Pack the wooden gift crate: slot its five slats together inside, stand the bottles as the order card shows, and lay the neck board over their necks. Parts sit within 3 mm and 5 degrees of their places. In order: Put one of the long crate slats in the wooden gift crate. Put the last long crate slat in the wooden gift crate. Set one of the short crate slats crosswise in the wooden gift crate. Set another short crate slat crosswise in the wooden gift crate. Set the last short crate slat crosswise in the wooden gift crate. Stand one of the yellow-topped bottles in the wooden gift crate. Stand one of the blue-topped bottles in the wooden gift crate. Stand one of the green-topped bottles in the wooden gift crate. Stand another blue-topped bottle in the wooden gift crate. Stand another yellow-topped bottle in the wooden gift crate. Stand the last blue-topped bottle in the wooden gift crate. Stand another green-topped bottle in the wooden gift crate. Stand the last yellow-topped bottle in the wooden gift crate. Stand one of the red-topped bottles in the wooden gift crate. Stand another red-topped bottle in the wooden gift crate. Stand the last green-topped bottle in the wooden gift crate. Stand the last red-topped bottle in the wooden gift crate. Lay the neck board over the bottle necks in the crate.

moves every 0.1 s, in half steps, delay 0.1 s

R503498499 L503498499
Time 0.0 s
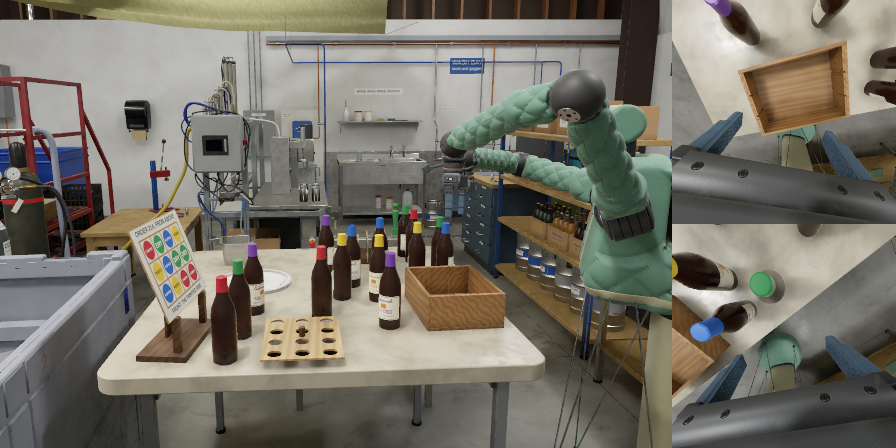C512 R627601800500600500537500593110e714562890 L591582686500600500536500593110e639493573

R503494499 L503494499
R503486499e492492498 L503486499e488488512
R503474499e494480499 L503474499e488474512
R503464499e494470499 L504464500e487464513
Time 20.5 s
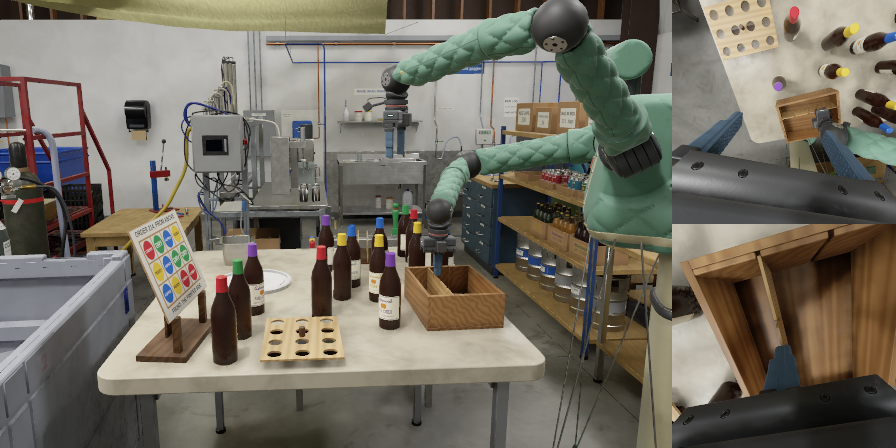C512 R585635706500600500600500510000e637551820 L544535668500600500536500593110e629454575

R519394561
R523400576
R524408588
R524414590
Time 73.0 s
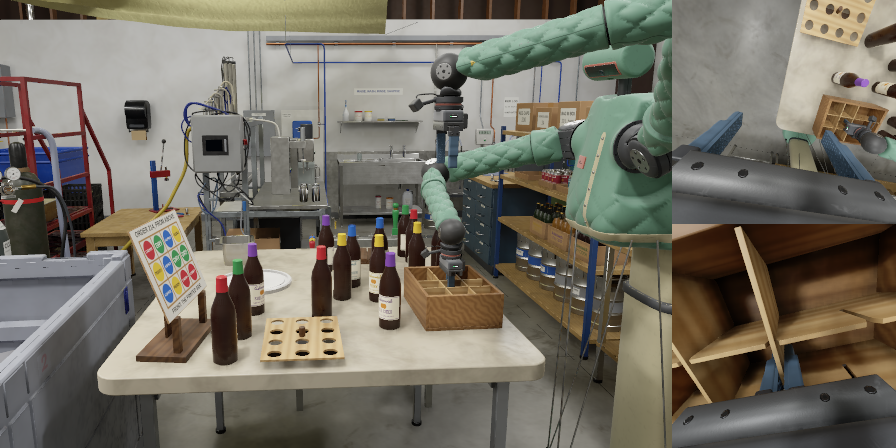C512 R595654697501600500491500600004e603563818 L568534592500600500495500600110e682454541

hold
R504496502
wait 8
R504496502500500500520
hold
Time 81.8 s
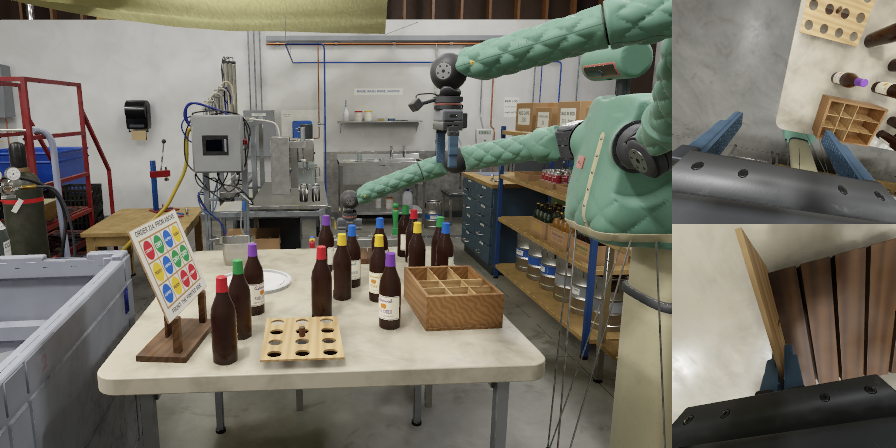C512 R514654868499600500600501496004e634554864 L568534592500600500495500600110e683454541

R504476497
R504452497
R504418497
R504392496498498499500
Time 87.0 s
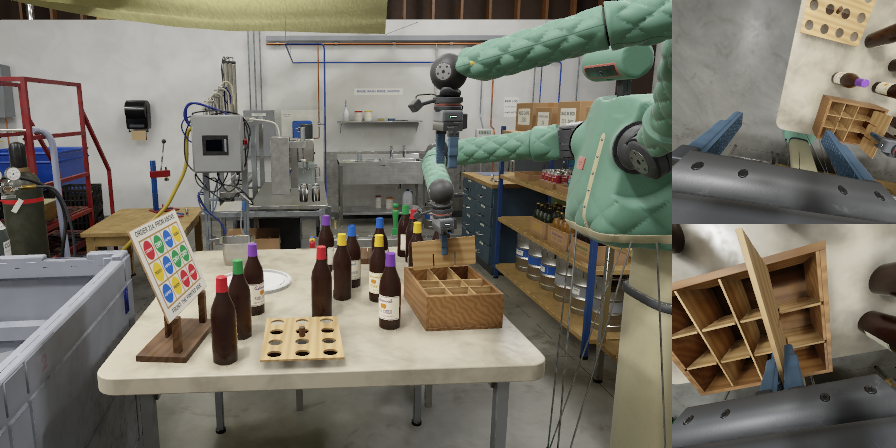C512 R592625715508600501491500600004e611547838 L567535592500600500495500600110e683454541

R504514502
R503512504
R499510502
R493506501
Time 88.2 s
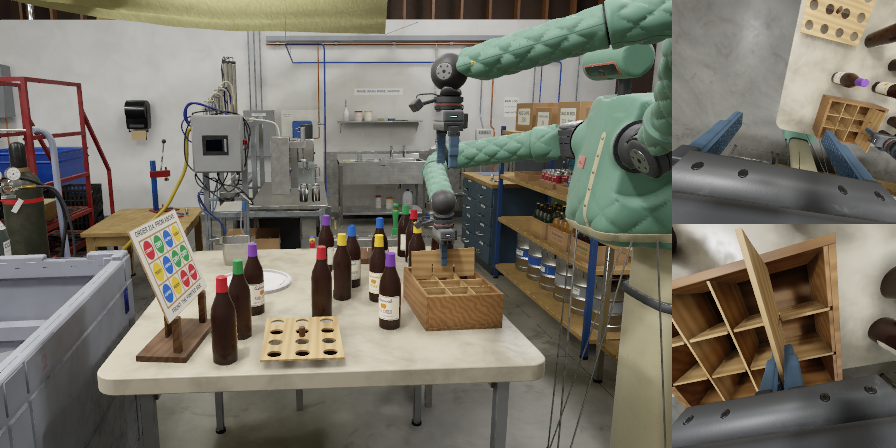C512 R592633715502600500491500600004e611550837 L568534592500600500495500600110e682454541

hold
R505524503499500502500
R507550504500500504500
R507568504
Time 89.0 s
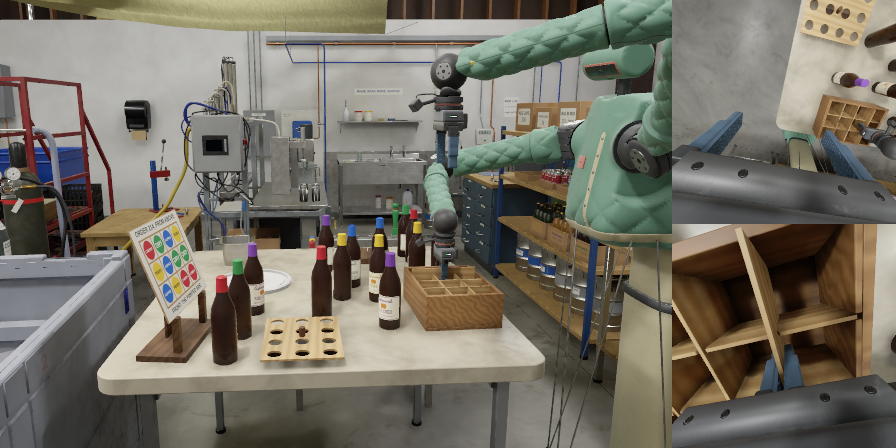C512 R593651716500600500491500600004e612560835 L567535592500600500495500600110e683454541

R505522503
R504512502
hold
hold
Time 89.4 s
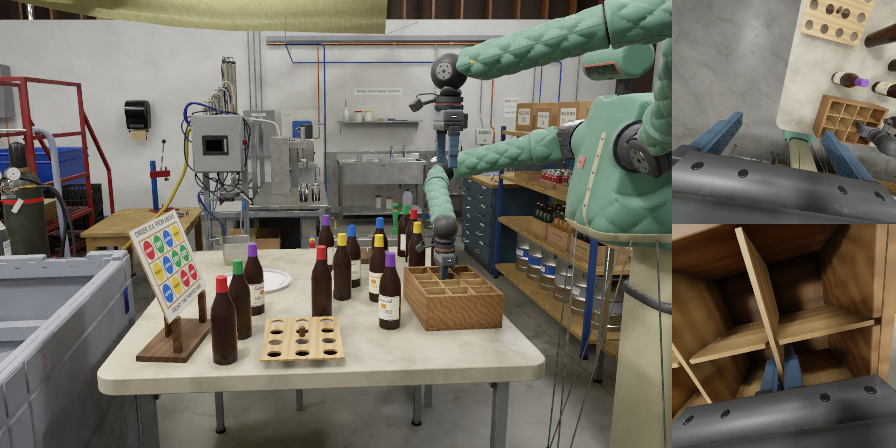C512 R593654716500600500491500600004e612562835 L568534592500600500495500600110e683454541

hold
R501498503
hold
hold
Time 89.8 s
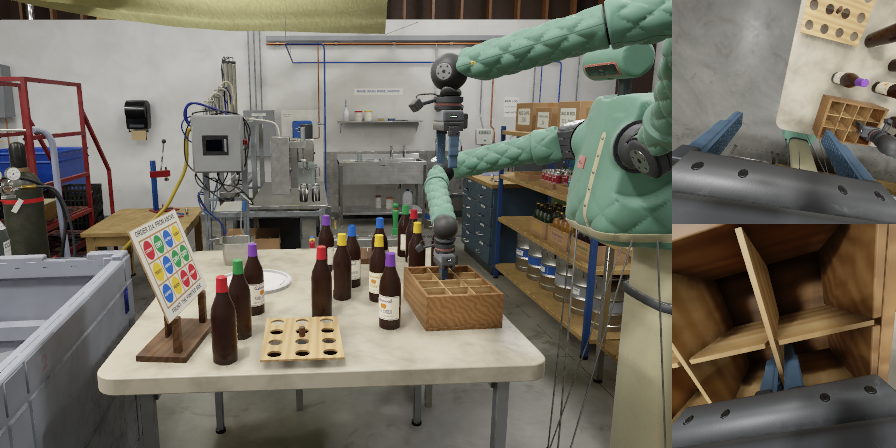C512 R592654716500600500491500600004e612562835 L567535592500600500495500600110e682454541

hold
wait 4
R504496502500500500520
hold
hold
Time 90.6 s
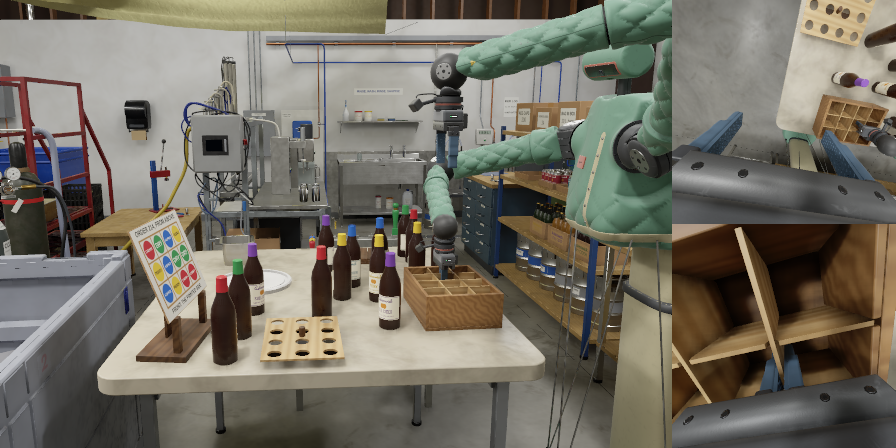C512 R592654716500600500491500600007e612562835 L567535592500600500495500600110e683454541

hold
hold
R501488503
R504472502
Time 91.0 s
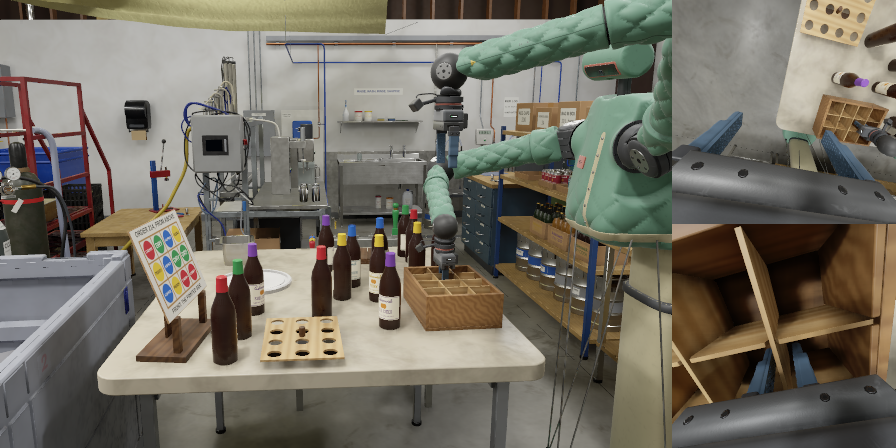C512 R593652716500600500491500600024e612561835 L568534592500600500495500600110e683454541

R504440502
R504404502500500500531
R496380503
R484376505
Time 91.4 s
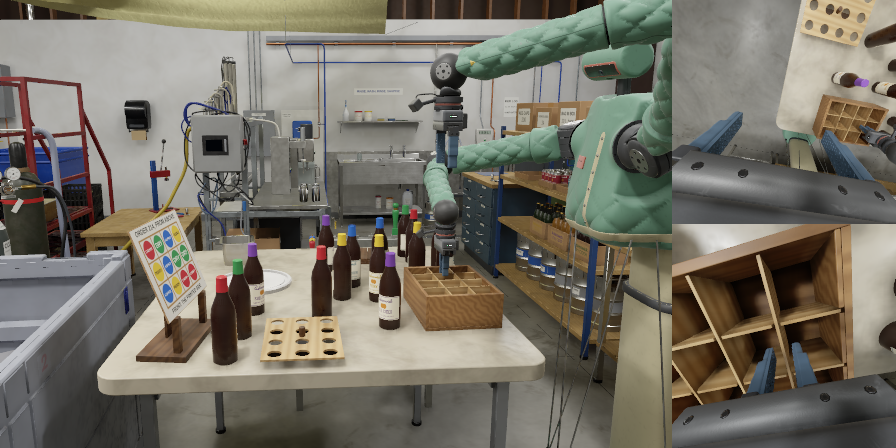C512 R592631716500600500491500600046e612552838 L568534592500600500495500600110e683454541

R462380510e491436504
R436388513e491440500
R413400517e491448496
R403416521e489454490
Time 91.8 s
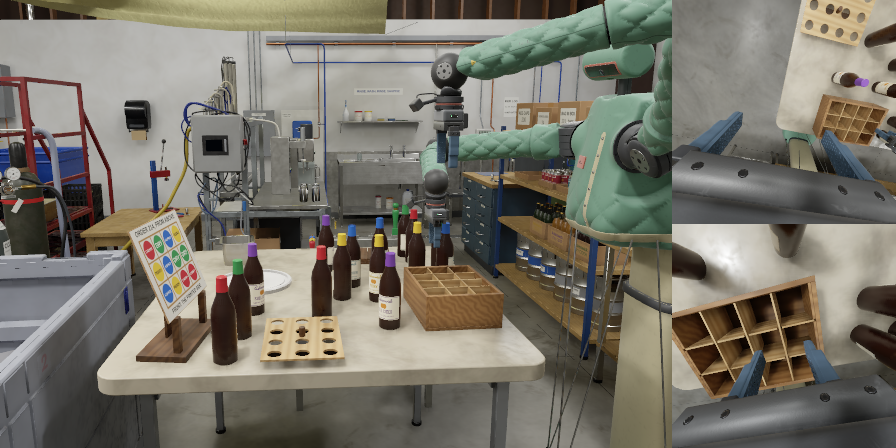C512 R576608718500600500491500600055e611539839 L568534592500600500495500600110e683453541

R388436523
R379462523
R378482525
R384492523
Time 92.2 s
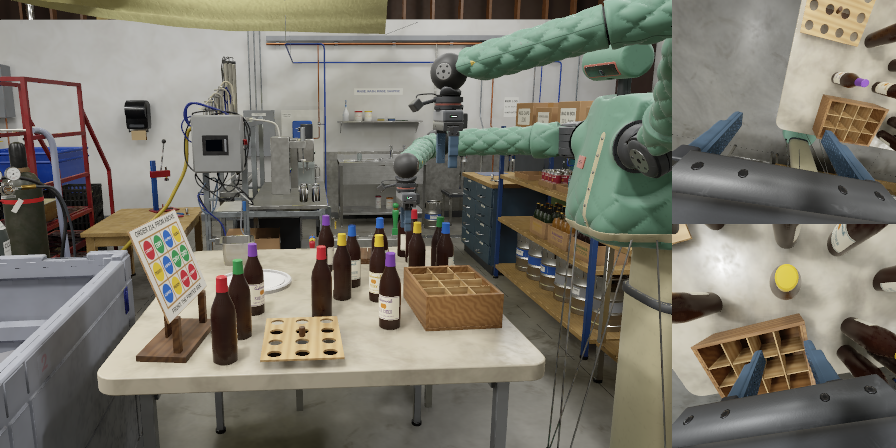C512 R550601723501600500491500600055e608534836 L567535592500600500495500600110e683454541

R405498520
R435500515
R469500509
R491498504
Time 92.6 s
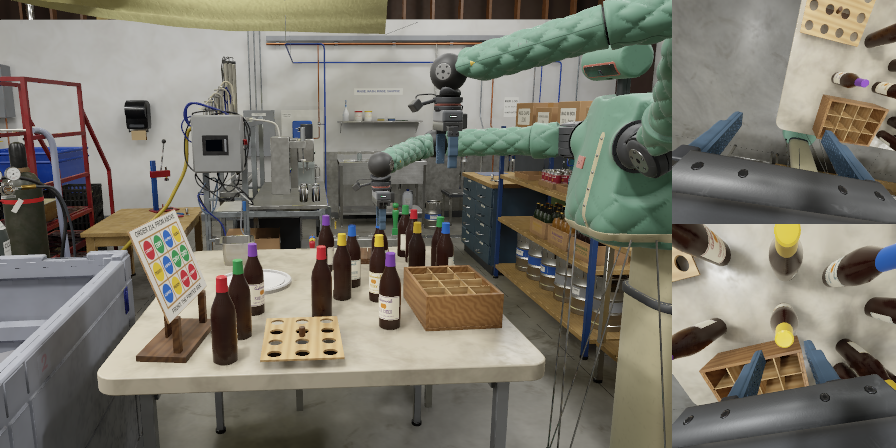C512 R537601725501600500491500600055e606534832 L567535592500600500495500600110e683454541

hold
hold
hold
hold
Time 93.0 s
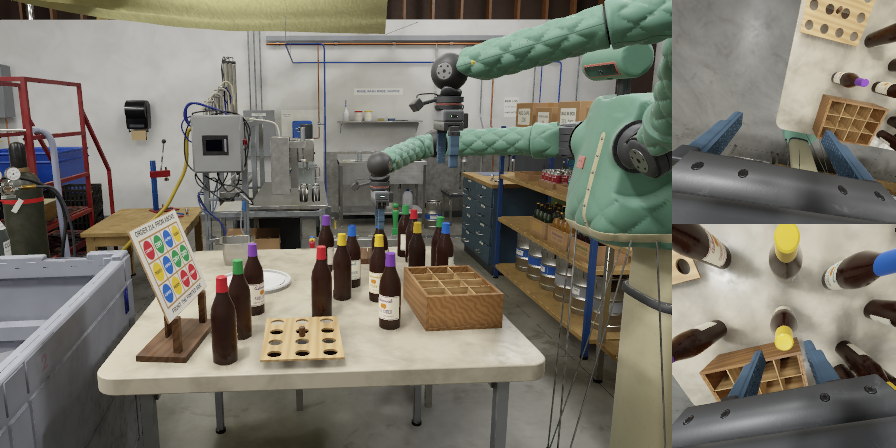C512 R537601725500600500491500600055e606534832 L568534592500600500495500600110e683454541

R501500503
R503500504
hold
hold
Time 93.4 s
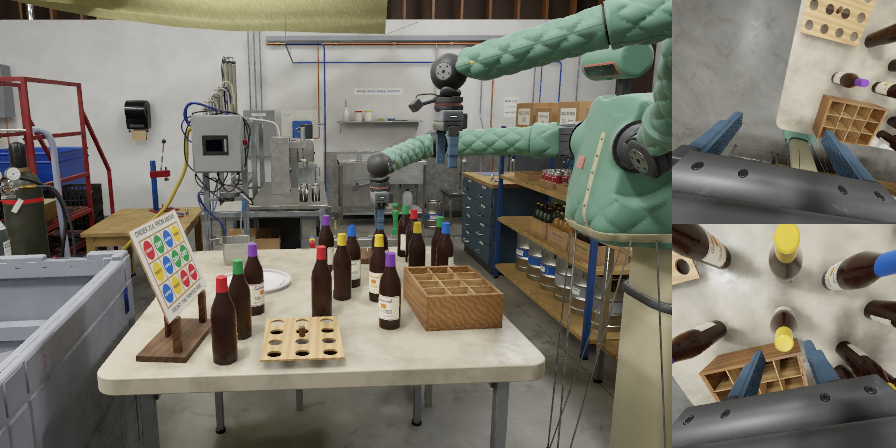C512 R537602725500600500491500600055e606534832 L567535592500600500495500600110e683454541

R504502502
R504522502
R503546504
R503556504e493530483
R503556504499500502500e493528483
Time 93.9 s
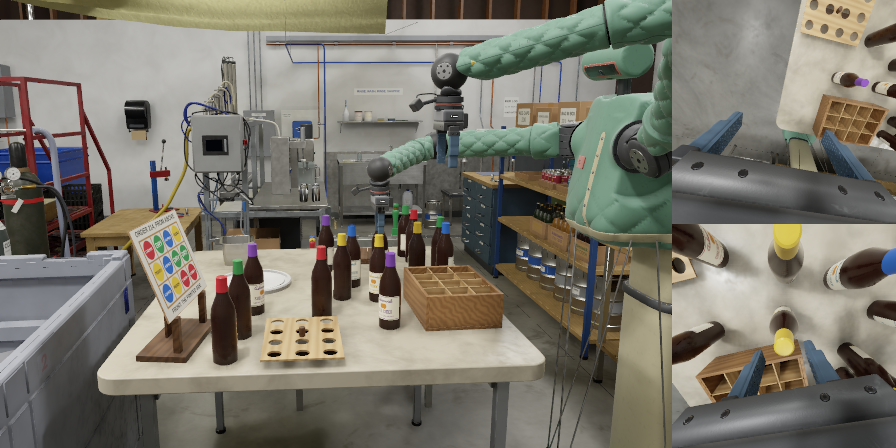C512 R537609725501600500491500600055e606538831 L568534592500600500495500600110e683454541

R501544503
R503532504
R504516502
R504502502
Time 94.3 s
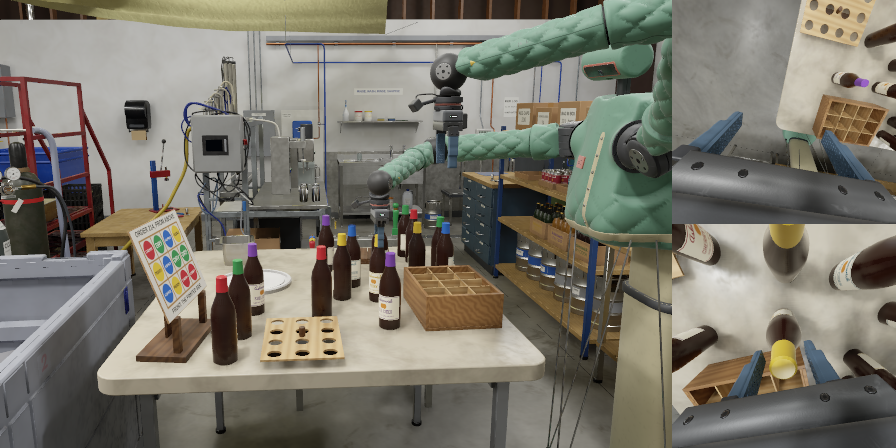C512 R537618725500600500491500600055e606541831 L567535592500600500495500600110e683454541

hold
R503498504500500500460
R501498503500500500460
R501498503500500500460
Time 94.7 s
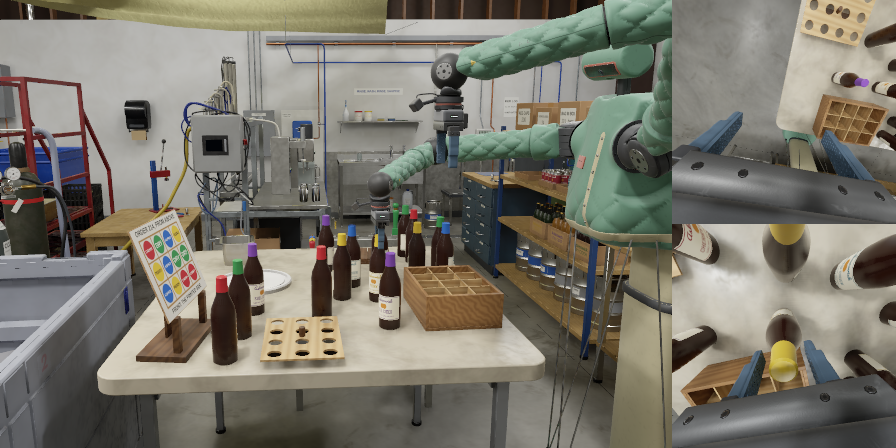C512 R537619725500600500491500600036e606541831 L568534592500600500495500600110e683454541

R503498504500500500464
R503498504
hold
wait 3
R504480502
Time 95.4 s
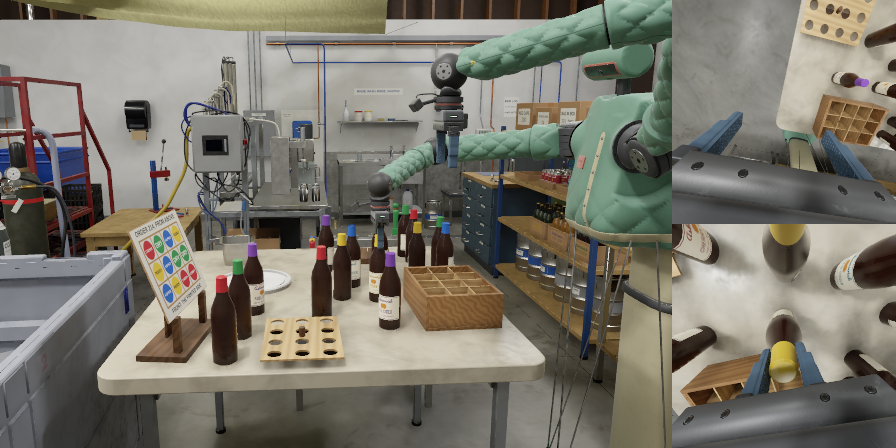C512 R537619725500600500491500600033e606541831 L568535592500600500495500600110e683454541

R504456500
R510416494500498500500
R521382484
R535370470497494501500
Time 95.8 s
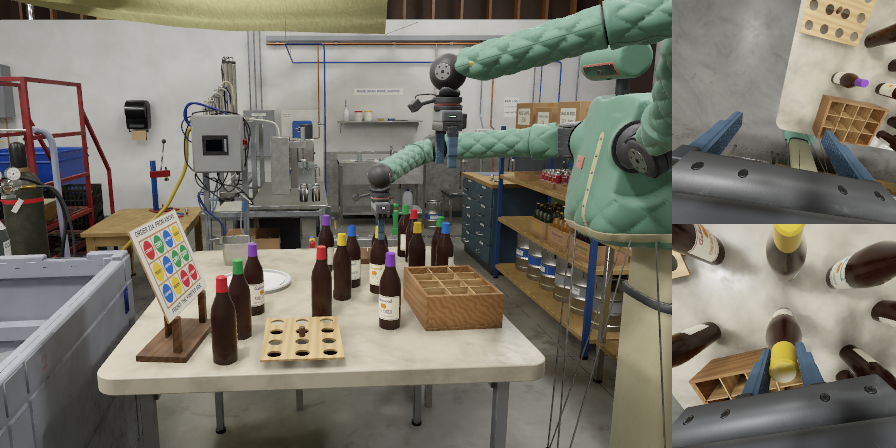C512 R539604724500600501490499600033e606535831 L567535592500600500495500600110e683454541

R546380461497492501500e486450479
R561410445500490500500
R571442433500488500500
R582470425498486499500
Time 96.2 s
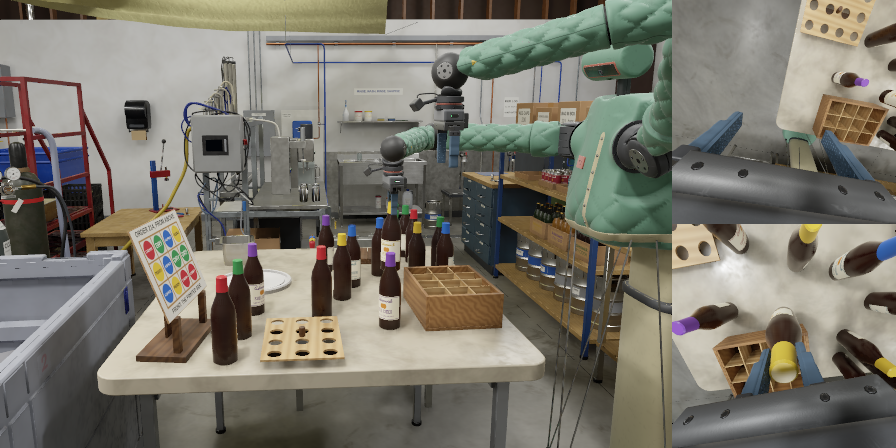C512 R554585710500600500482500598033e603526828 L568534591500600500495500600110e683454541

R587486420498486499500
R594494415500484500500
R595492416500484500500
R596490414500484500500e471502432
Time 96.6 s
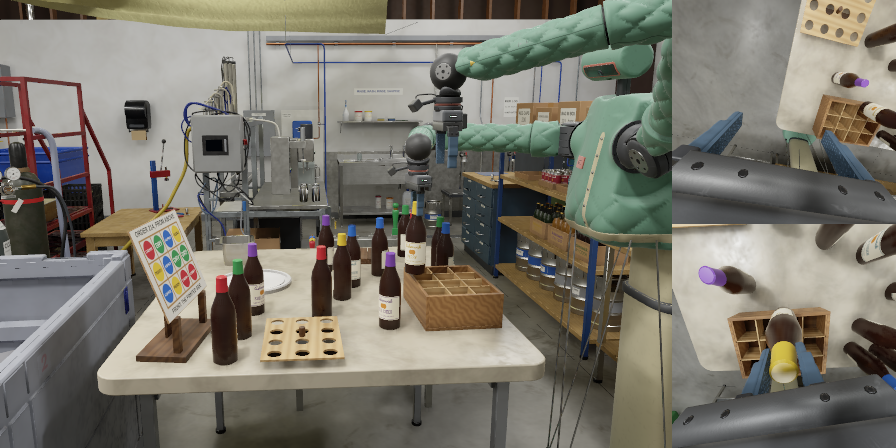C512 R573585691501600500470500595033e598526817 L567535592500600500495500600110e683454541

R593490417500486500500e471498423
R587492423500486500500e474502427
R576492433498488499500e478504431
R559494449498490499500
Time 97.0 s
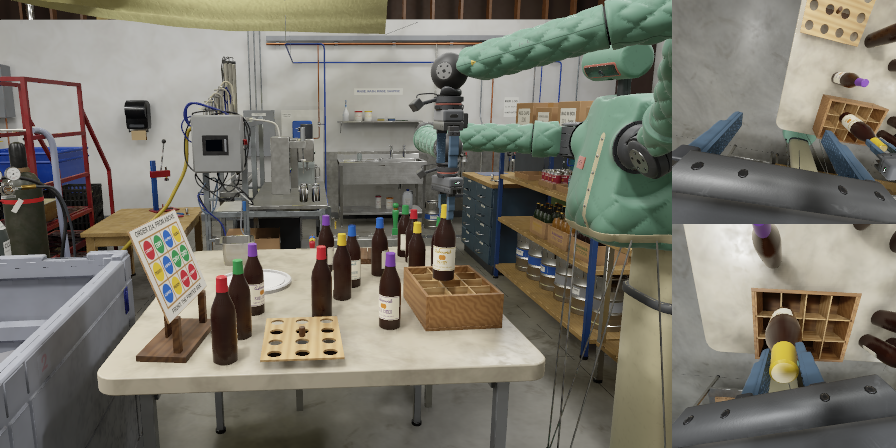C512 R591585674501600500461501592033e593525802 L568535591500600500495500600110e683454541

R548494461500492500500
R532492476
R521492486500498500500
hold
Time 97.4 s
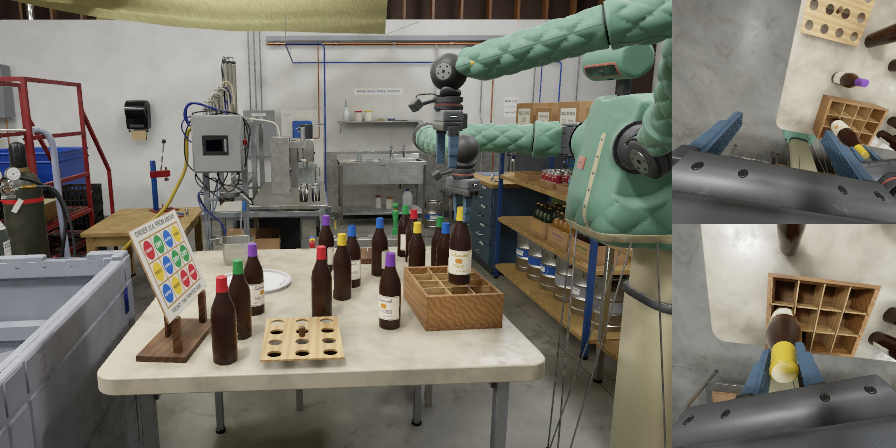C512 R597585669501600500458500591033e591525795 L567535592500600500495500600110e683453541

R504492500
R504492502499500502500
hold
hold
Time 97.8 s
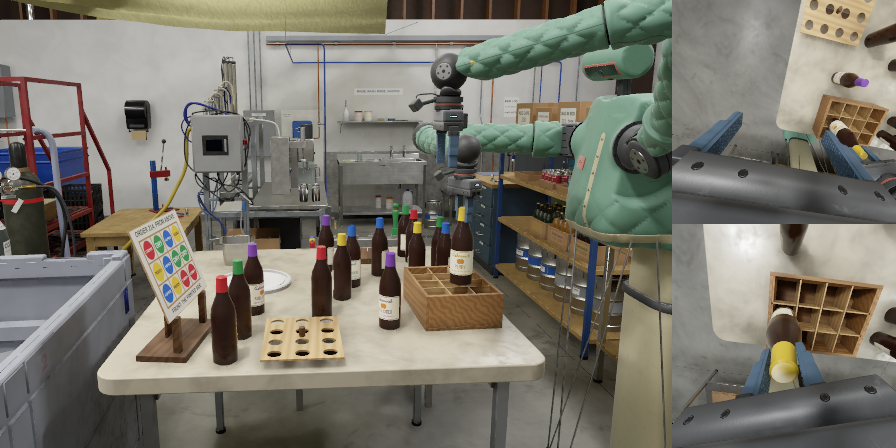C512 R597585669501600500458500591033e591525795 L568534592500600500495500600110e683454541

hold
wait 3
R503490504
hold
hold
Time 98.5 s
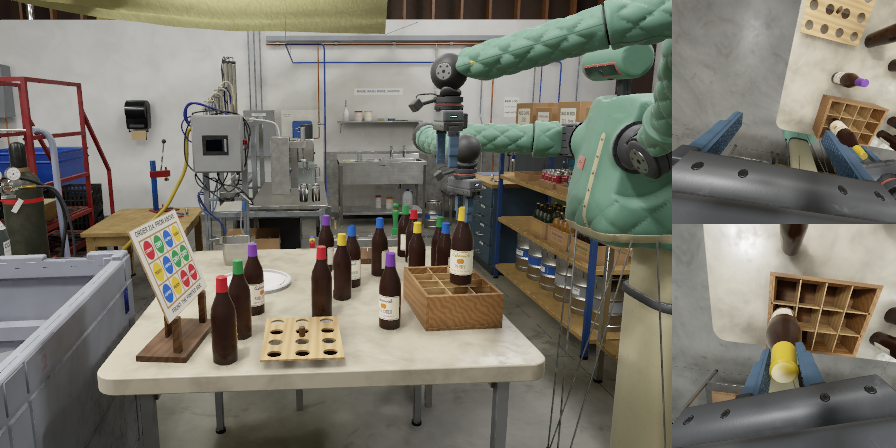C512 R597584669501600500458500591033e591525795 L568534592500600500495500600110e683454541

hold
R503512504
R501530503501500498500
R503534504
R503532504
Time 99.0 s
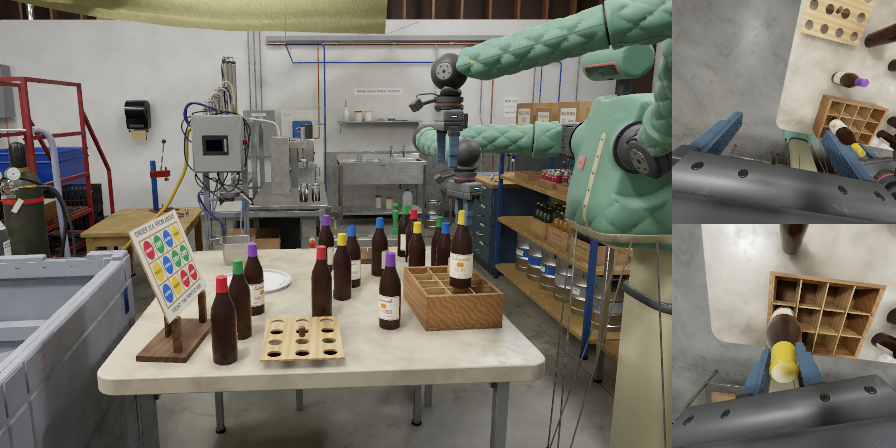C512 R597591669502600500458500591033e591529795 L568534592500600500495500600110e683454541

R503544504
R504556502
R504568502
R503572504
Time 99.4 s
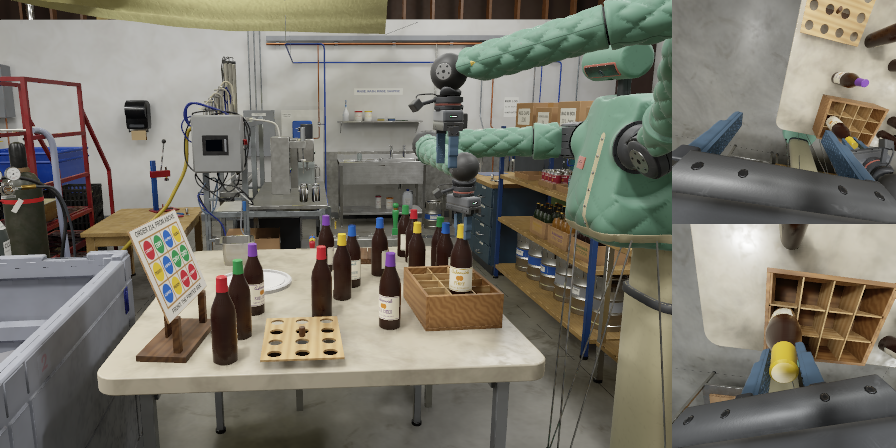C512 R597602669502600500458500591033e591537794 L568534592500600500495500600110e683454541

R503558504
R503540504
R504522502
R504512502
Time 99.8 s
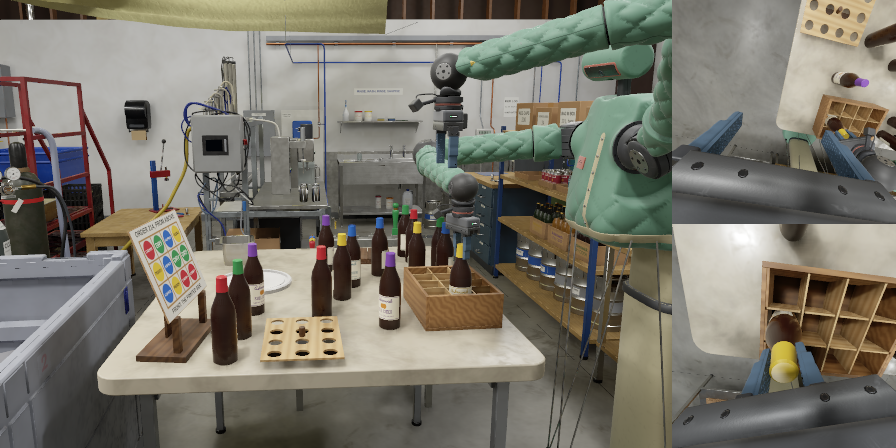C512 R597615669502600500458500591033e592543794 L567535592500600500495500600110e683454541

hold
R503500504
hold
hold
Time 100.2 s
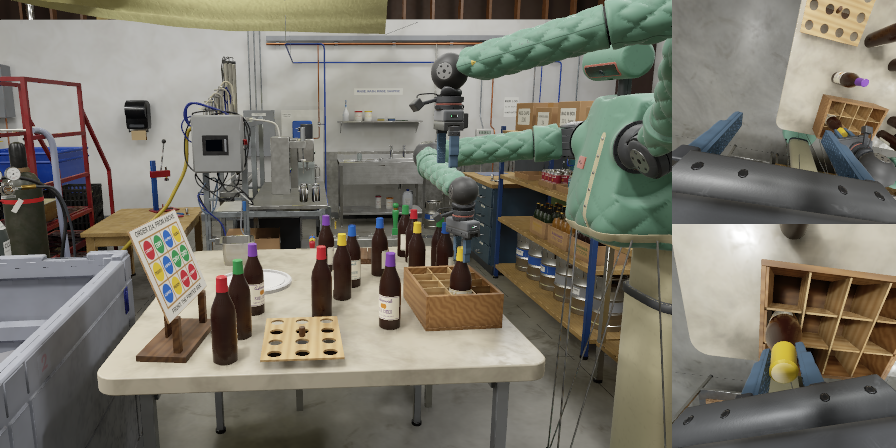C512 R597616669501600500458500591033e592544794 L568534592500600500495500600110e683454541

R501492503
hold
hold
hold
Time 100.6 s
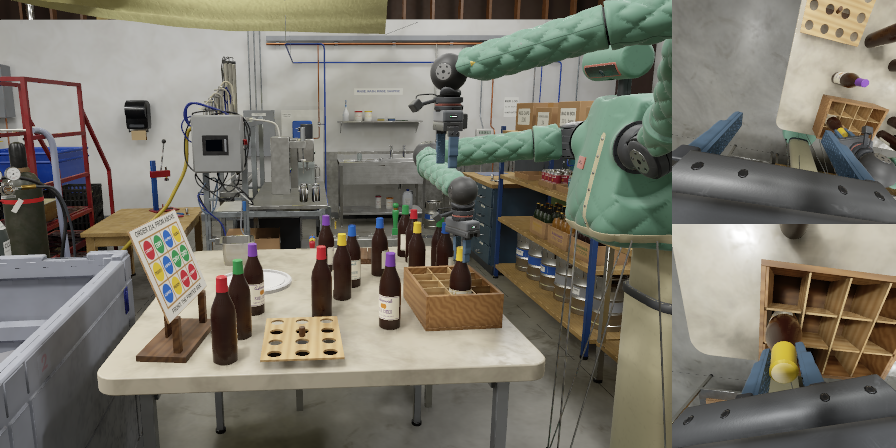C512 R597616669502600501458500591033e592544794 L567535592500600500495500600110e683454541

hold
hold
hold
hold
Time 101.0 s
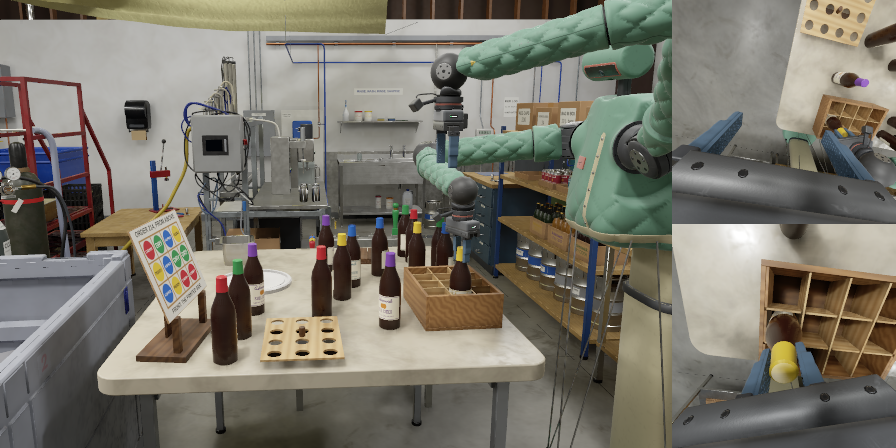C512 R597616669502600501458500591033e592544794 L568535592500600500495500600110e683454541

hold
R503496504500500500515
hold
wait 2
R502490501
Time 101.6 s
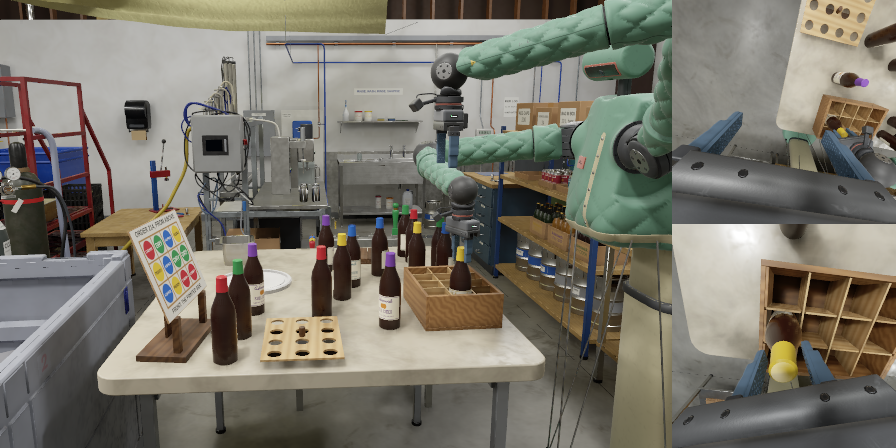C512 R597616669502600500458500591048e592543794 L568534592500600500495500600110e683454541

R502476501
R504448502
R504414504
R505408513500500500507
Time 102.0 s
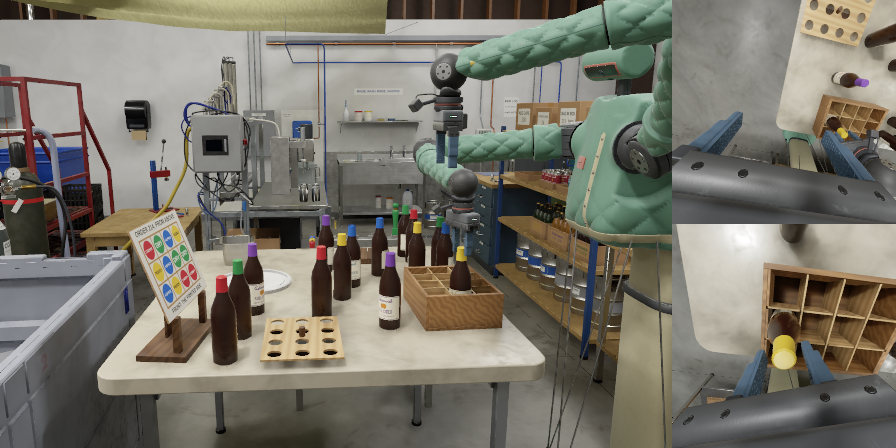C512 R597602669502600500458500591048e592538794 L567535592500600500495500600110e683454541

R505430529500502500500
R507460557500506500500
R510484592500508500500
R511496617500510500500
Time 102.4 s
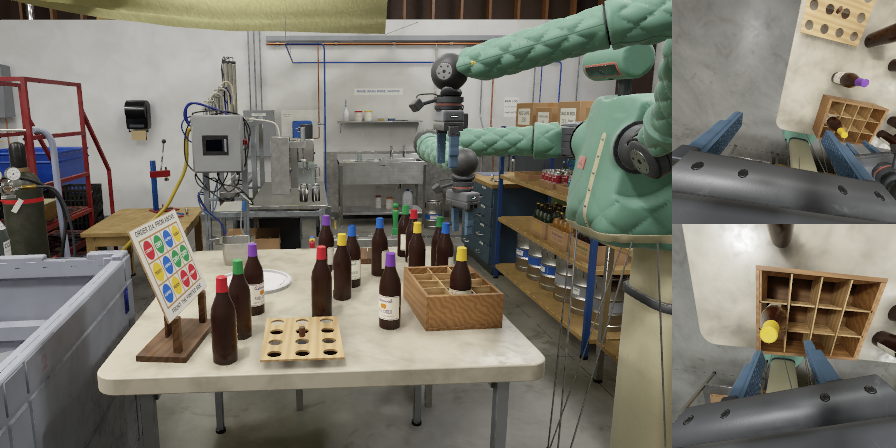C512 R598595684501600500462500593055e595532807 L568535592500600500495500600110e683454541

R512498633500512500500e548498620
R513498636500512500500e557496620
R514498630500512500500e563498616
R515498632502514501500
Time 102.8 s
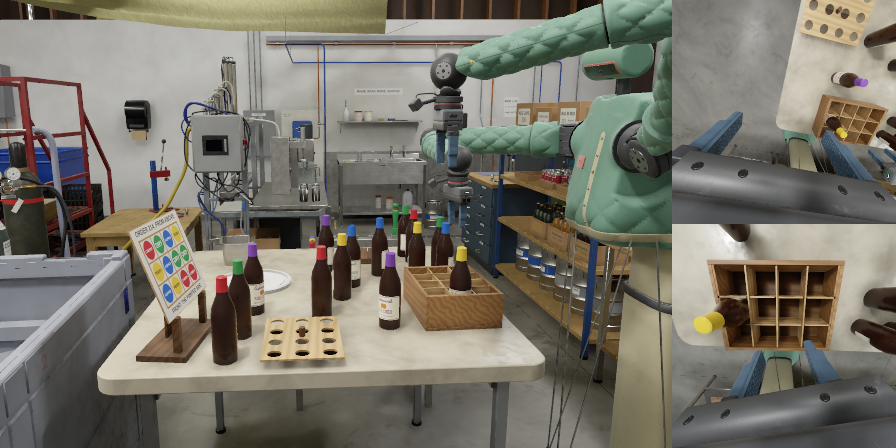C512 R600595713501600500471501596055e608531836 L568535592500600500495500600110e683454541

R514498630502512501500
R512498629500512500500
R512502629500512500500e597502606
R512508633502512501500e605500603
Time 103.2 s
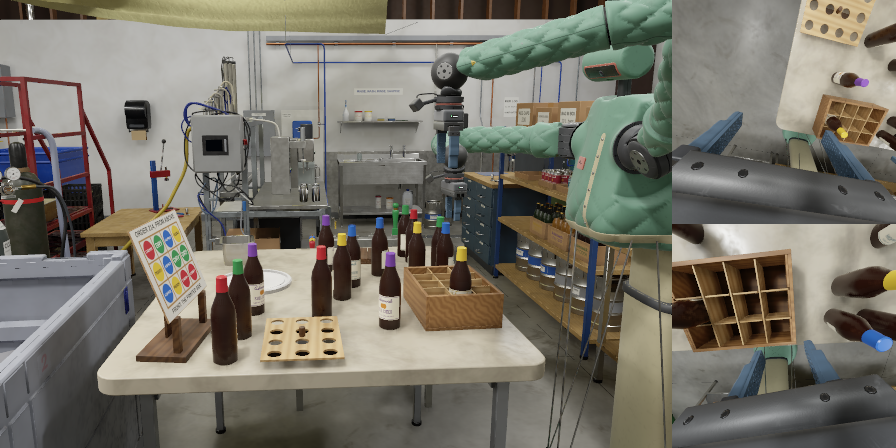C512 R603595742500600500480501598055e629531862 L568534592500600500495500600110e683454541

R512516633502512501500e609502594
R513520631500512500500e613508583
R511518626500512500500e613508574
R510516601500510500500e589504551
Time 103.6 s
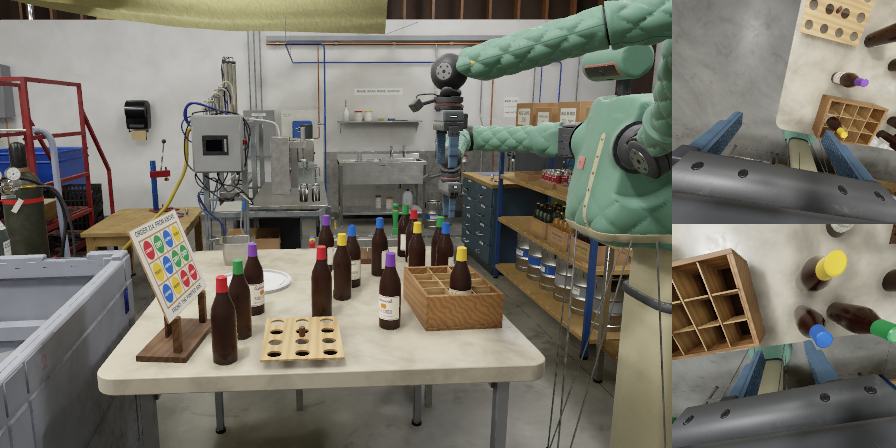C512 R604600767500600499488501599055e655532882 L568534592500600500495500600110e683454541

R508512569502506501500
R504504538502504501500
R501500512
hold
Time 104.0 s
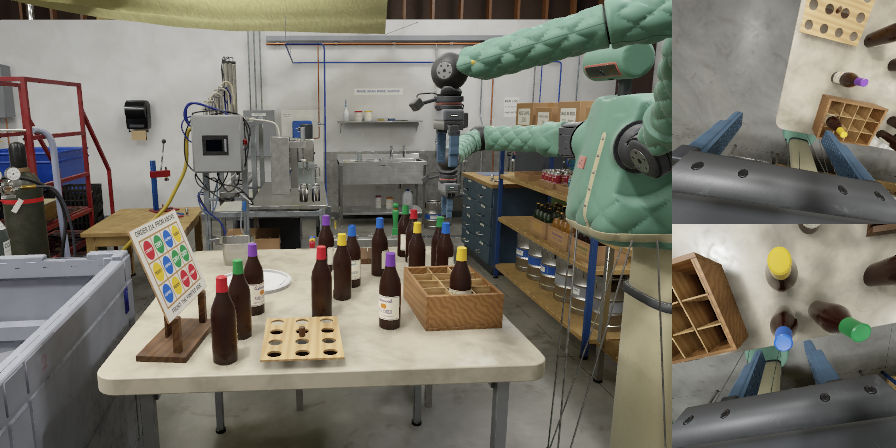C512 R605602777500600500492500600055e665532887 L568534592500600500495500600110e682454541

hold
hold
hold
R504496500
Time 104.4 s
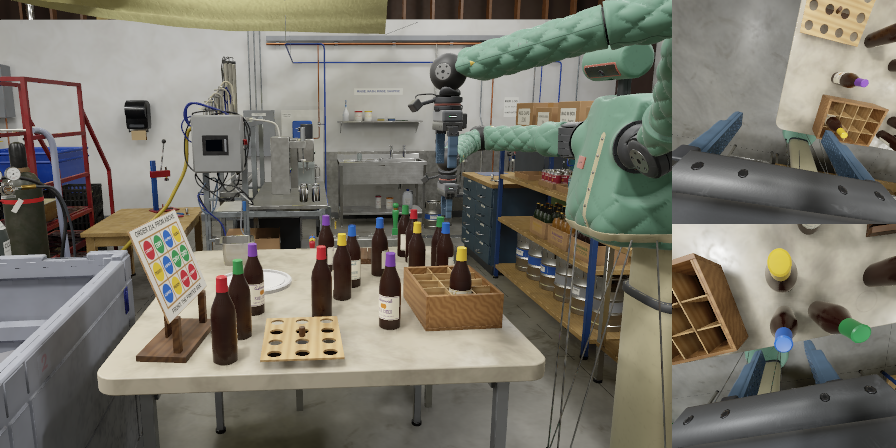C512 R605602777500600500492500600055e665532887 L567534592500600500495500600110e682454541

R505496498
hold
hold
hold
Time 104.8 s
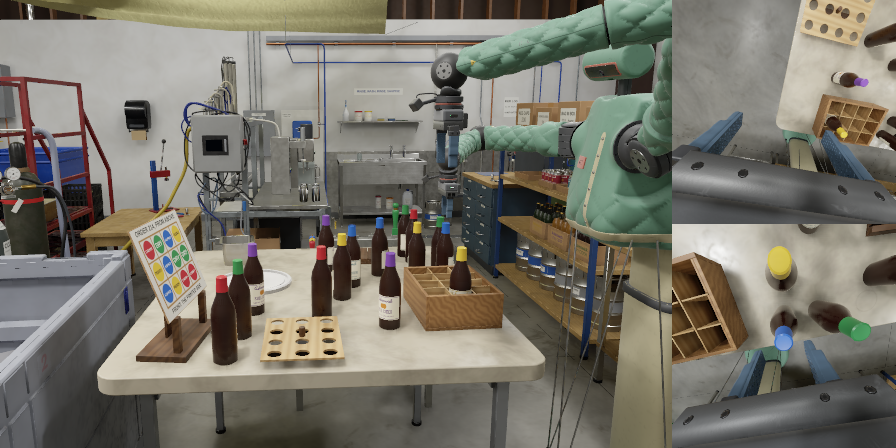C512 R606601776500600500492500600055e665532887 L568534592500600500495500600110e682454541

R501522498
R503548499
R503558499
R502558501
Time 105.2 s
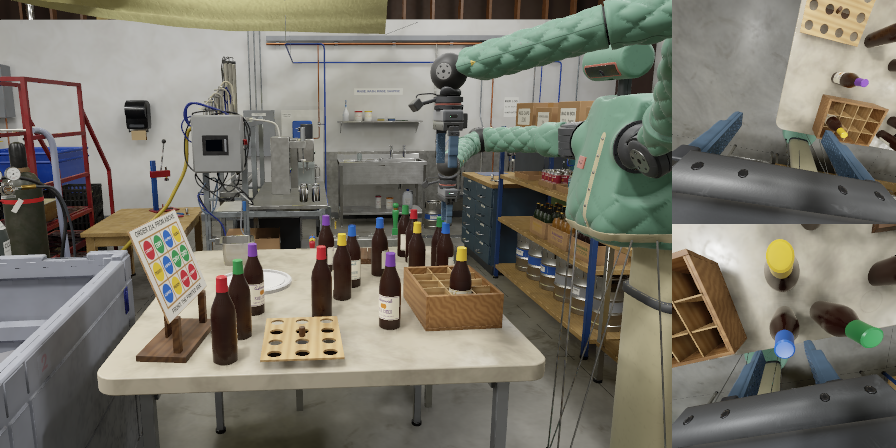C512 R605612776500600500492500600055e664535887 L568534592500600500495500600110e682454541

R502548501
R503532499
R503516499
R503504499
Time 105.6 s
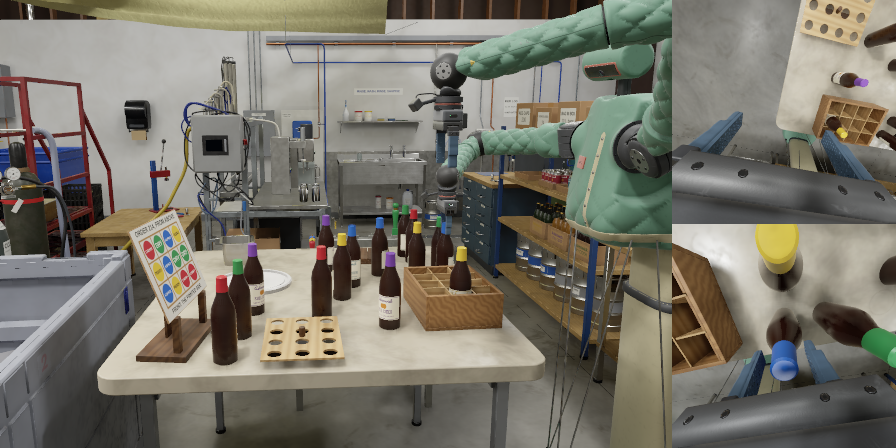C512 R605618776500600500492500600055e663538886 L568534592500600500495500600110e682454541

hold
R503496499500500500460
R503496499500500500460
R503498499500500500460
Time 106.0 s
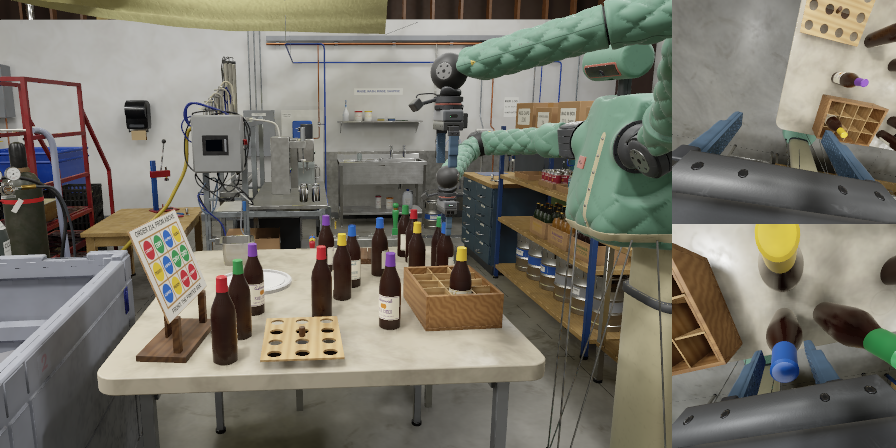C512 R605618776500600500492500600038e663538886 L568534592500600500495500600110e682454541

R502498501500500500462
hold
hold
R503498499
